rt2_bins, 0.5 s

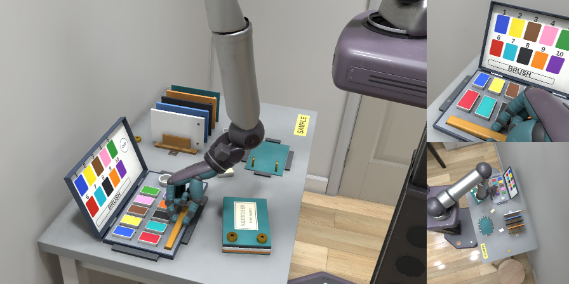R 385 281 26, -10 45 -89, 98 19 -1, 3, tips 15 34 124, 16 59 126, 7 44 69, -10 41 61, -22 40 55. Base. Camera 27 931 705, 34 -77 -54, -90 -43 4

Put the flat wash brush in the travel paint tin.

0 128 128 128 128 128 128 231 128 121 129 126 135 129 128 128 128 128 128 128 128 128 128 128 128 128
